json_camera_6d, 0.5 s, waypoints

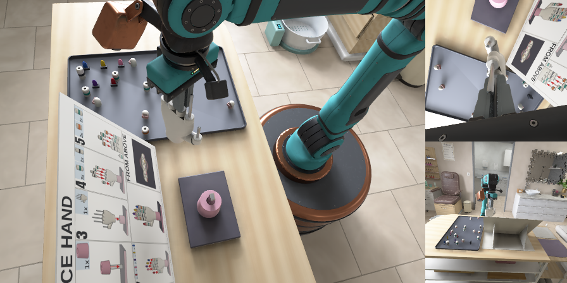R -57 -73 526, -13 46 88, -68 61 -42, 6. Camera 692, 12 -46 -88
{"arm": {"position": [-0.057, -0.073, 0.526], "rotation": [0.724, 0.649, -0.235, -0.678, 0.606, -0.417], "gripper": 0.006}}

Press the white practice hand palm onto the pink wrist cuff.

{"arm": {"position": [0.019, 0.054, 0.474], "rotation": [0.224, 0.873, -0.434, -0.967, 0.145, -0.208], "gripper": 0.000}}
